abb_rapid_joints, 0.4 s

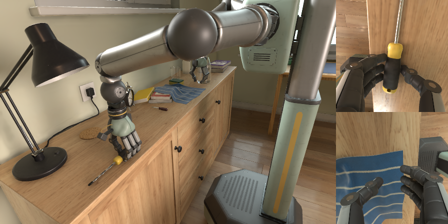R joints 113 41 -124 124 -65 4 -11, 435 -201 299, 1 1 -100, -100 1 -1, 33, tips 0 -27 144, 23 24 147, 0 24 147, -23 24 147. L joints 106 84 -122 95 -75 1 -80, 406 562 245, -1 0 -100, 100 0 -1, 28, tips 0 24 145, 23 -18 146, 0 -21 146, -23 -22 146. Torso joints 693. Base. Camera -34 970 667, 47 -77 -43, -86 -50 -6
T_ROB_R: MoveAbsJ [113.3,41.1,-124.4,123.6,-64.6,4.2,-11.2], vmax, fine, tool0;
T_ROB_R: g_MoveTo 33.4;
T_ROB_R: Set_thumb [0.0,-26.6,144.5];
T_ROB_R: Set_index [23.0,24.5,146.7];
T_ROB_R: Set_middle [0.0,24.5,146.7];
T_ROB_R: Set_ring [-23.0,24.5,146.7];
T_ROB_L: MoveAbsJ [106.4,83.9,-122.0,94.8,-74.6,0.5,-79.8], vmax, fine, tool0;
T_ROB_L: g_MoveTo 27.8;
T_ROB_L: Set_thumb [0.0,24.3,144.9];
T_ROB_L: Set_index [23.0,-17.6,146.2];
T_ROB_L: Set_middle [0.0,-21.2,146.2];
T_ROB_L: Set_ring [-23.0,-22.1,146.2];
Set_torso [693.2];
Set_base [0.0,0.0,0.0];

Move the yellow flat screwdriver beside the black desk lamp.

T_ROB_R: g_MoveTo 34.1;
T_ROB_R: Set_thumb [0.0,-27.0,144.5];
T_ROB_R: Set_index [23.0,24.8,146.8];
T_ROB_R: Set_middle [0.0,24.8,146.8];
T_ROB_R: Set_ring [-23.0,24.8,146.8];
T_ROB_L: g_MoveTo 31.5;
T_ROB_L: Set_thumb [0.0,26.4,144.6];
T_ROB_L: Set_index [23.0,-19.8,146.3];
T_ROB_L: Set_middle [0.0,-23.3,146.3];
T_ROB_L: Set_ring [-23.0,-24.2,146.3];
Set_base [0.1,0.0,0.0];
